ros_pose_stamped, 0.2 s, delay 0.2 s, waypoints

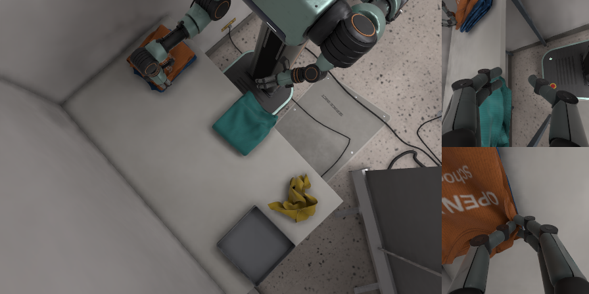R 406 -176 75, -11 7 -99, 14 99 5, 0, tips 0 -7 146, 12 5 147, -12 4 146. L 98 93 45, 49 -55 -68, -78 6 -62, 43, tips 0 31 146, 12 -30 147, -12 -30 146. Base. Camera 513 274 1322, -7 -7 -99, -74 68 0
right_pose: {position: {x: 0.4063, y: -0.1758, z: 0.0753}, orientation: {x: -0.070, y: -0.995, z: -0.030, w: 0.057}}
right_gripper: {position: 0.0000}
right_thumb: {thumb_x: 0.0000, thumb_y: -0.0075, thumb_z: 0.1458}
right_index: {index_x: 0.0115, index_y: 0.0047, index_z: 0.1471}
right_middle: {middle_x: -0.0115, middle_y: 0.0038, middle_z: 0.1462}
left_pose: {position: {x: 0.0984, y: 0.0934, z: 0.0448}, orientation: {x: -0.556, y: 0.727, z: -0.402, w: 0.029}}
left_gripper: {position: 0.0434}
left_thumb: {thumb_x: 0.0000, thumb_y: 0.0307, thumb_z: 0.1459}
left_index: {index_x: 0.0115, index_y: -0.0299, index_z: 0.1467}
left_middle: {middle_x: -0.0115, middle_y: -0.0298, middle_z: 0.1465}
base: {forward: 0.0000, left: 0.0000, turn_left: 0.000}

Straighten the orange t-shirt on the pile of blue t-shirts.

right_pose: {position: {x: 0.4147, y: -0.1726, z: 0.0753}, orientation: {x: -0.070, y: -0.995, z: -0.030, w: 0.057}}
right_thumb: {thumb_x: 0.0000, thumb_y: 0.0221, thumb_z: 0.1271}
right_index: {index_x: 0.0115, index_y: -0.0192, index_z: 0.1332}
right_middle: {middle_x: -0.0115, middle_y: -0.0178, middle_z: 0.1335}
left_pose: {position: {x: 0.0982, y: 0.0929, z: 0.0449}, orientation: {x: -0.557, y: 0.727, z: -0.401, w: 0.029}}
left_gripper: {position: 0.0437}
left_thumb: {thumb_x: 0.0000, thumb_y: 0.0310, thumb_z: 0.1459}
left_index: {index_x: 0.0115, index_y: -0.0298, index_z: 0.1470}
left_middle: {middle_x: -0.0115, middle_y: -0.0305, middle_z: 0.1473}
base: {forward: 0.0002, left: 0.0000, turn_left: 0.000}
